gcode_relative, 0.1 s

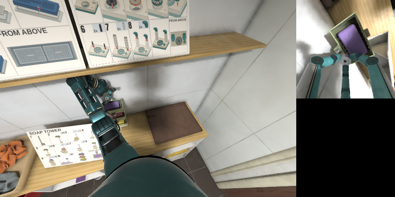R 576 291 1142, 14 -1 -99, -71 70 -10, 25, tips 0 -22 152, 19 11 152, -17 10 153. Base. Head 1 49. Camera 108 2 1678, 66 1 -75, 2 -100 0

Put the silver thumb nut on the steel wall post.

G91 G1 X2.4 Y3.4 Z-0.4 A0.3 B0.2 C0.0 S11.0
